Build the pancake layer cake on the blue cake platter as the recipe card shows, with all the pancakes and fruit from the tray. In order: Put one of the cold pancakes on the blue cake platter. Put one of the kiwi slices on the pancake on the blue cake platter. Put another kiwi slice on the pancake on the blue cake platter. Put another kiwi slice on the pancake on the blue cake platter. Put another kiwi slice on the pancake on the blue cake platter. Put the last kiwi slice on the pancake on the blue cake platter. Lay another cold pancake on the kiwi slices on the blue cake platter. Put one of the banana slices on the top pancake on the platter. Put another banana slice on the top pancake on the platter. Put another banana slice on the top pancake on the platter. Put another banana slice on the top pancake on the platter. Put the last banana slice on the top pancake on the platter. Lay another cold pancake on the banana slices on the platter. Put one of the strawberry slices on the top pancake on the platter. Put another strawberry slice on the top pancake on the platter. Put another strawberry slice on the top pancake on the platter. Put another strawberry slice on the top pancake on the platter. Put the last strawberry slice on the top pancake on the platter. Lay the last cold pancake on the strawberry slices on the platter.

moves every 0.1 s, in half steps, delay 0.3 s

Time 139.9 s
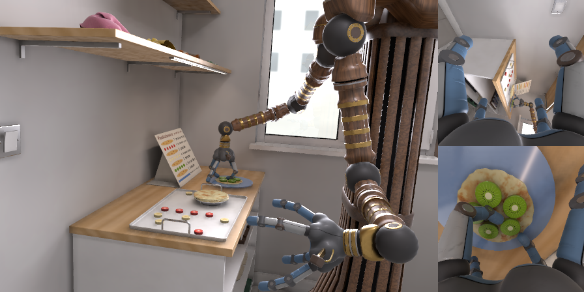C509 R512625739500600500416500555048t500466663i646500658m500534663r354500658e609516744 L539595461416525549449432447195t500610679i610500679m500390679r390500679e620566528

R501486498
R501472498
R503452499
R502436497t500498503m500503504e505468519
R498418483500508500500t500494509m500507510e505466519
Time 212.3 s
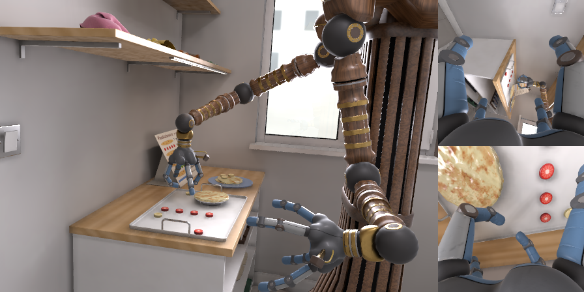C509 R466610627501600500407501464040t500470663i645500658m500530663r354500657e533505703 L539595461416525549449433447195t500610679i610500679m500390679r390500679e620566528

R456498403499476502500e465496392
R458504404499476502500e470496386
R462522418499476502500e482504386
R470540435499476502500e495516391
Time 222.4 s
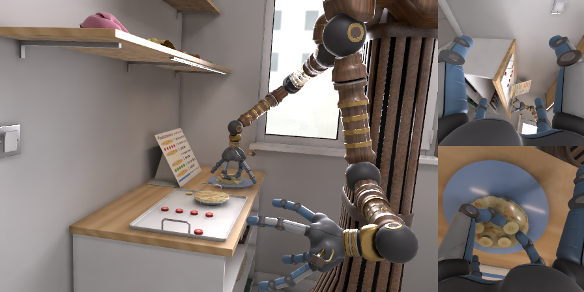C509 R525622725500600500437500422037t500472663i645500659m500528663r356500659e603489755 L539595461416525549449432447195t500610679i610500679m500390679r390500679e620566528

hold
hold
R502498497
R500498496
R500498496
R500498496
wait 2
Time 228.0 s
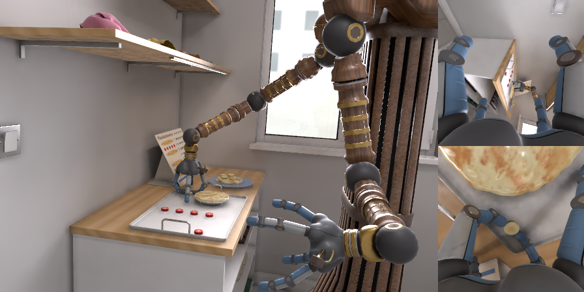C509 R471630668500600500400500499032t500475663i646500657m500526663r354500657e552515718 L539595461416525549449432447195t500610679i610500679m500390679r390500679e620566528

Ri496500504r507500506
Ri495500504
Ri494500504r505500504
R503496499
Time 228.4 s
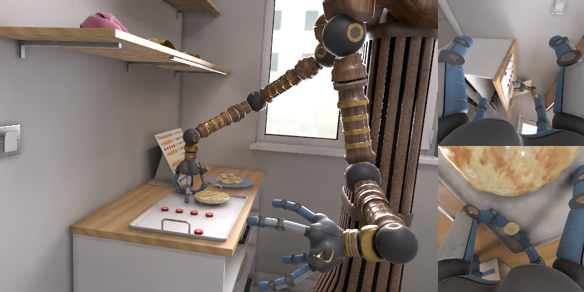C509 R471630668500600500400500499030t500475662i641500662m500525662r359500662e552515718 L539595461416525549449432447195t500610679i610500679m500390679r390500679e620566528

R502492501i496500503
R502486501i497500503r501500501
R502480501
R503472499
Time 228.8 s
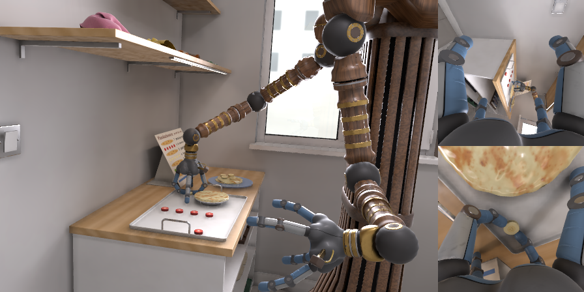C509 R471629668500600500400500499030t500475662i637500665m500525662r365500666e552515718 L539595461416525549449432447195t500610679i610500679m500390679r390500679e620566528

R503464499e496480511
R502456501i500500499r499500499e494472515
R502452501
R502460501i500500499
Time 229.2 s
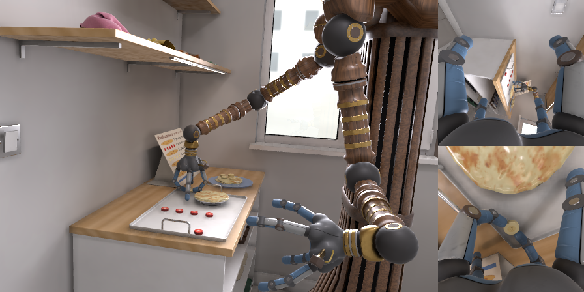C509 R471625668500600500400500499030t500475662i635500667m500525662r365500667e552513719 L539595461416525549449432447195t500610679i610500679m500390679r390500679e620566528

R500468500r501500501
R501478498i500500501
R503488499
R503494499r499500499
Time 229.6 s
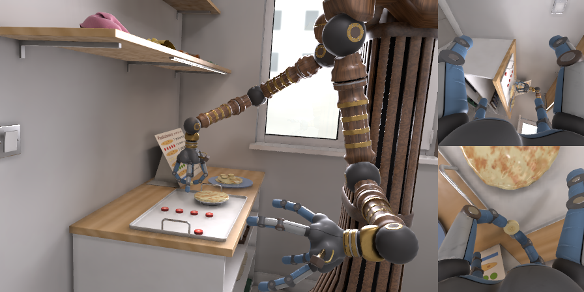C509 R471616668500600500400500499030t500475662i634500666m500525662r364500666e552508723 L539595461416525549449432447195t500610679i610500679m500390679r390500679e620566528

Rr498500498
Ri501500499
Rr501500500
R503496502i501500499r502500501
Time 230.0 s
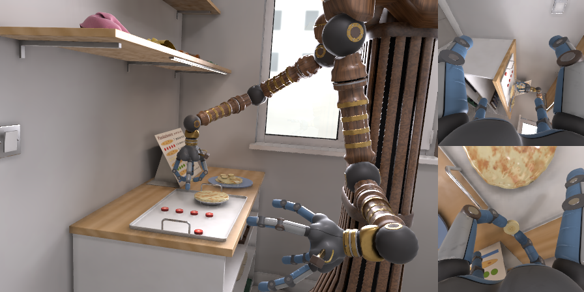C509 R471613668500600500400500499030t500475662i635500667m500525662r365500667e552507724 L539595461416525549449432447195t500610679i610500679m500390679r390500679e620566528

R510488510i499500500
R520480521
R539480541
R555488561e554484551
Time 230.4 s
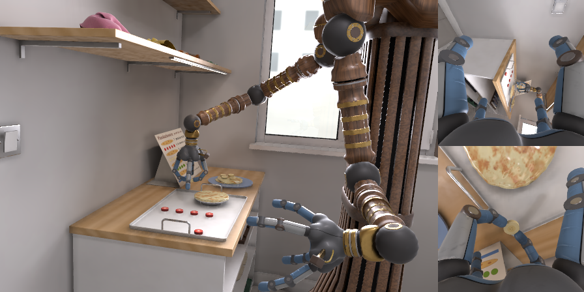C509 R472613668500600500400500499030t500475662i635500666m500525662r366500666e552507724 L539595461416525549449432447195t500610679i610500679m500390679r390500679e620566528

R567494575500498500500e567484557
R573498581e577488555
R575500582e580486553
R577500583e581484548
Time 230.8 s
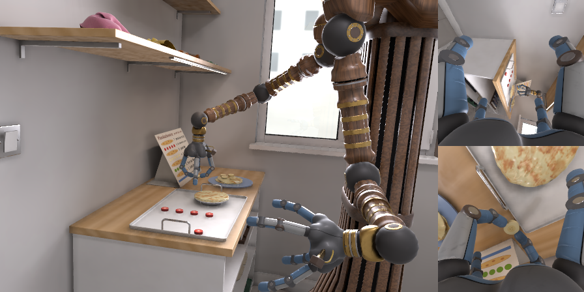C509 R481610679499600500400499498030t500475662i634500667m500525662r366500667e560504732 L539595461416525549449432447195t500610679i610500679m500390679r390500679e620566528

R575498582e583480545
R575498582499498497500
R575498582
R575498582
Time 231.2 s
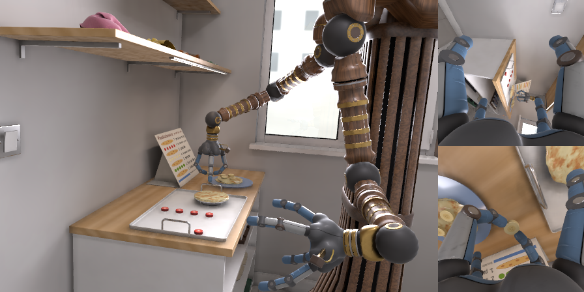C509 R497610697499600500400499498030t500475662i634500667m500525662r366500667e579501744 L539595461416525549449432447195t500610679i610500679m500390679r390500679e620566528

R575498582e582476526
R575500582500500500500e578470524
R574506579e577474519
R570512575501498498500e569480512
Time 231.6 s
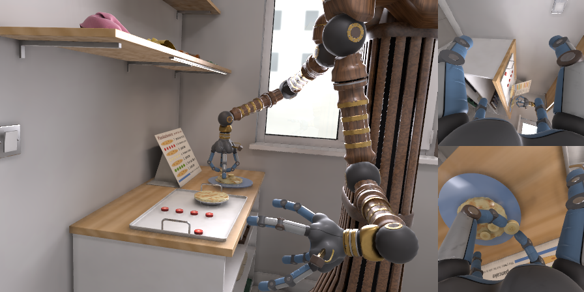C509 R513610715500600500400500497030t500475662i634500667m500525662r366500667e598497752 L539595461416525549449432447195t500610679i610500679m500390679r390500679e620566528

R552526555
R531538534
R515536513
R505524503502500501500
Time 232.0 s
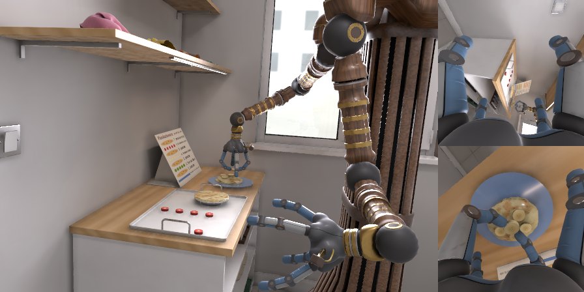C509 R527611730500600500400500496030t500475662i634500667m500525662r366500667e615491756 L540595461416525549449432447195t500610679i610500679m500390679r390500679e620566528

R502516497
R502512497
R501510498
R501508498
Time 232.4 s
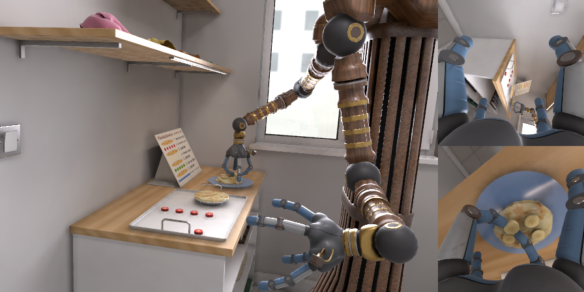C509 R531619735500600500400500495030t500475662i634500667m500525662r366500667e618495755 L539595461416525549449432447195t500610679i610500679m500390679r390500679e620566528

R501504498t500499500i503500498m500500499r497500498
Rt500497500i508500494m500502500r492500494
Rt500496501i511500491m500504501r490500492
Ri509500493m500504501r491500493
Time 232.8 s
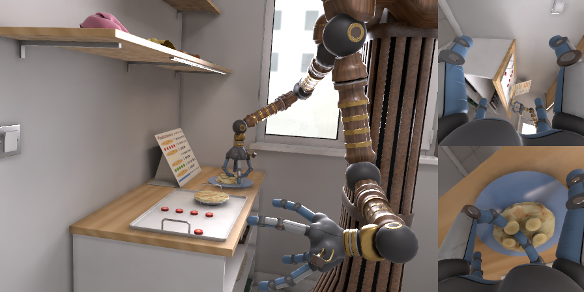C509 R532622735500600500400500495030t500475662i634500667m500525662r366500667e618496754 L539595461416525549449432447195t500610679i610500679m500390679r390500679e620566528

hold
hold
hold
hold
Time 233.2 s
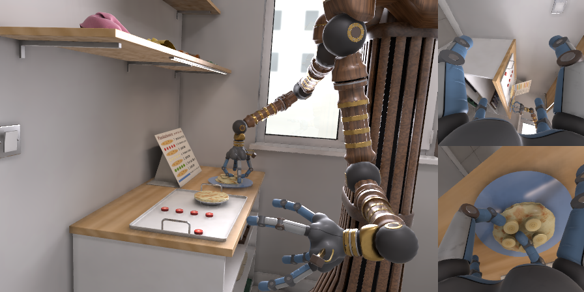C509 R531622735500600500400500495037t500472663i645500658m500528663r355500658e618497754 L539595461416525549449432447195t500610679i610500679m500390679r390500679e620566528

hold
hold
hold
R500498496
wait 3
R501488498
R502472497
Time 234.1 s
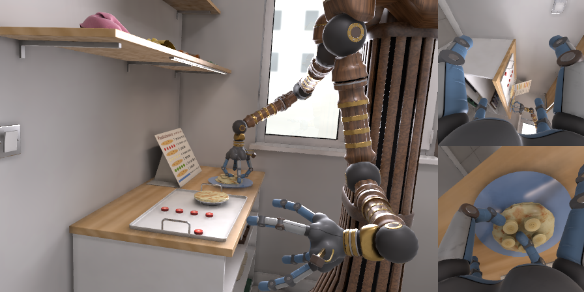C509 R531622735500600500400500495038t500471663i646500658m500529663r354500658e618497754 L539595461416525549449432447195t500610679i610500679m500390679r390500679e620566528

R502452497e505468512
R500436493t500498500m500502500
R495428469500506500500t500493502m500508503
R490432441499512502500t500489509m500513511
R485458413500518504500t500486515m500510512
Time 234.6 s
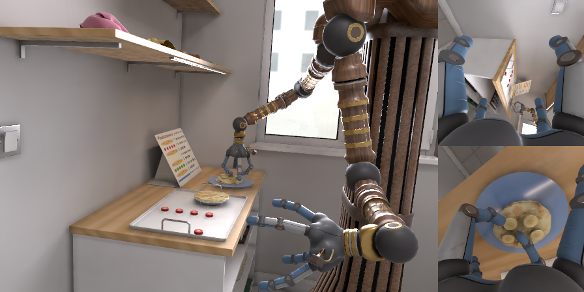C509 R531617734500600500400500495038t500471663i646500658m500529663r354500658e619493755 L539595461416525549449432447195t500610679i610500679m500390679r390500679e620566528

R481484397500522504500m500508510e472532489
R478498389500524504500m500505506e461542484
R479500391501524503500t500498502
R480500390500522504500t500500499
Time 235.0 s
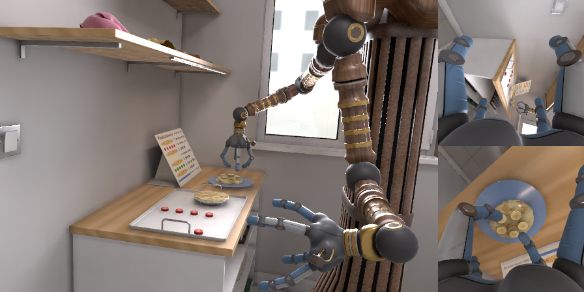C509 R529604724498600500400498504061t500460672i646500658m500541673r354500658e619490756 L540595461416525549449432447195t500610679i610500679m500390679r390500679e620566528

R480498390500522504500t500500499
R479498391501524505500t500499500
R479498391501524505500t500499501e446558462
R479498391501522505500
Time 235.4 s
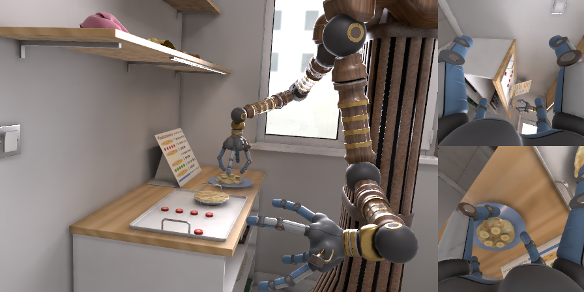C509 R524604700495600501402495522071t500455679i646500658m500546679r354500658e611501752 L539595461416525549449432447195t500610679i610500679m500390679r390500679e620566528

R479500391502522504500
R482500391502522504500
R481498392501524505500e440560436
R481498392501524505500e438558430
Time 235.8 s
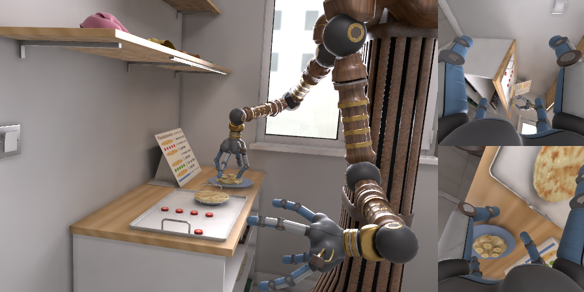C509 R519603677492600504408491539072t500454679i646500658m500546679r354500658e599514744 L539595461416525549449432447195t500610679i610500679m500390679r390500679e620566528

R481502392501522505500e439558421
R482510395502522504500e446556416
R483518405502522504500e454552416
R487528426501522505500e470544428
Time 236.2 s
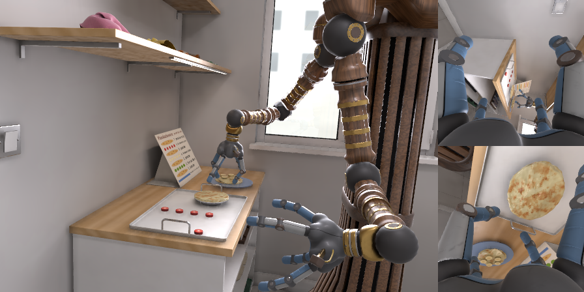C509 R514603653490599507417488555072t500454679i646500658m500546679r354500658e586528729 L539595461416525549449432447195t500610679i610500679m500390679r390500679e620566528

R490530448503522506500
R495522472502520504500
R501512487502514504500
R502504497501508503500
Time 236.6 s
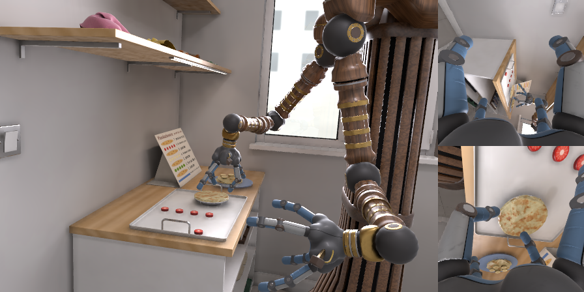C509 R510607633490599511428485568072t500454679i646500658m500546679r354500658e576539712 L539595461416525549449433447195t500610679i610500679m500390679r390500679e620566528

R502500501499502502500
hold
hold
hold
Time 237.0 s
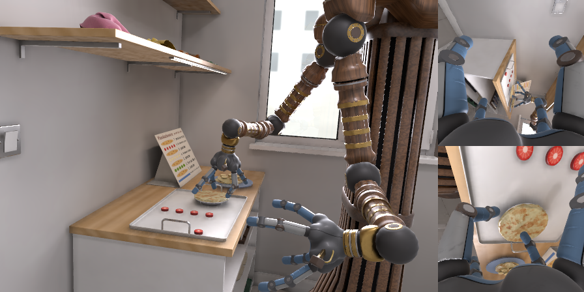C509 R509611629489598514437483576072t500454679i646500658m500546679r354500658e575544705 L539595461416525549449433447195t500610679i610500679m500390679r390500679e620566528

hold
R502500501
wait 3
R499510511
R494522519
R492524518
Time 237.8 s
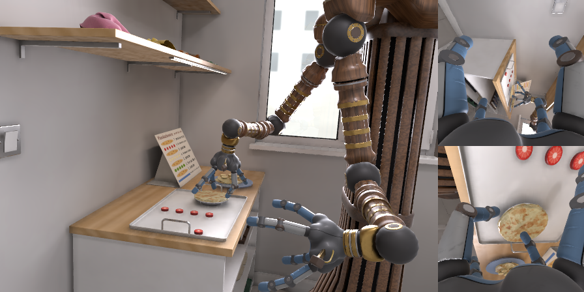C509 R509611629489598513437483576072t500454679i646500658m500546679r354500658e575544705 L539595461416525549449433447195t500610679i610500679m500390679r390500679e620566528

R494520510
R496514507
R496510507
R496504507
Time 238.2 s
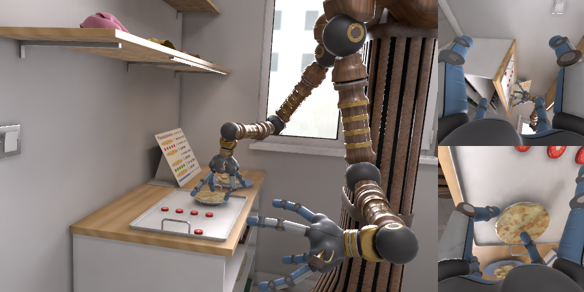C509 R507615632489599513437483576072t500454679i646500658m500546679r354500658e576543706 L539595461416525549449432447195t500610679i610500679m500390679r390500679e620566528

R495502509
R494500510
R497498510
R497498510
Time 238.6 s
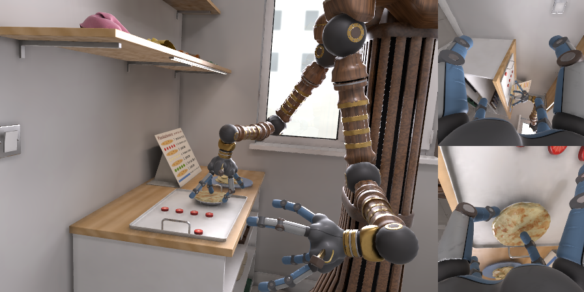C509 R506617633489598513437483575072t500454679i646500658m500546679r354500658e577544707 L539595461416525549449433447195t500610679i610500679m500390679r390500679e620566528

R496498507e494492506
R496496507
R497496505t500502497m500498497
R497498505t500503499i499500501m500495499r501500501
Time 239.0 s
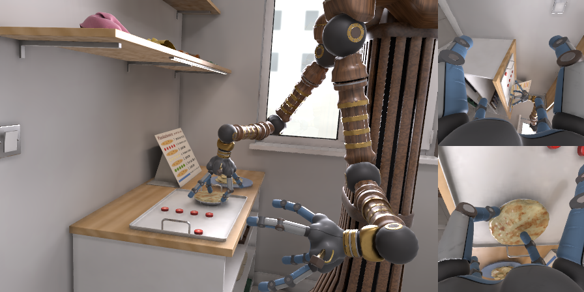C509 R504617635489598513437483576072t500454679i646500658m500546679r354500658e577543707 L539595461416525549449433447195t500610679i610500679m500390679r390500679e620566528

R500500504t500502497i501500500m500498497r500500499
R500502504t500501500m500498500r501500500
R501504503t500504499i496500503m500495498r503500503
R501504503t500504494i499500500m500497494r499500499
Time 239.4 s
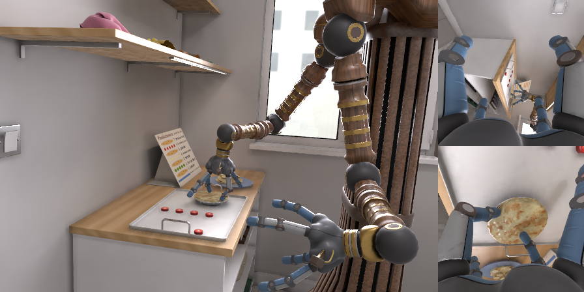C509 R503617636489599513437483576067t500456677i645500658m500543677r354500658e576542708 L539595461416525549449433447195t500610679i610500679m500390679r390500679e620566528

R502504501
R502504501t500502494m500499494
R502506501t500504494m500497494
R502506501t500505494m500496494
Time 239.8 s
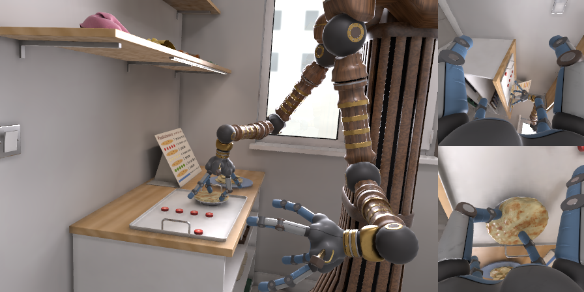C509 R503618637489598513437483576058t500460673i640500663m500538672r355500659e576542708 L539595461416525549449432447195t500610679i610500679m500390679r390500679e620566528

R502504501m500496495
R502502501t500502497m500496497
R503502499t500501498m500496499
R503502499498500499500t500502499m500496500
